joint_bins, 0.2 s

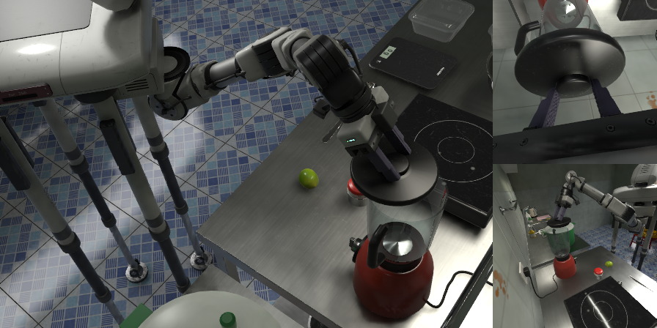R joints 21 121 69 56 102 99 135, 664 -507 428, 50 -32 -80, 54 84 0, 50. Torso joints 628. Camera 433 -1095 1167, -2 65 -76, 99 -10 -12

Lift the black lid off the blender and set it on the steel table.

116 128 115 160 126 143 103 93 128
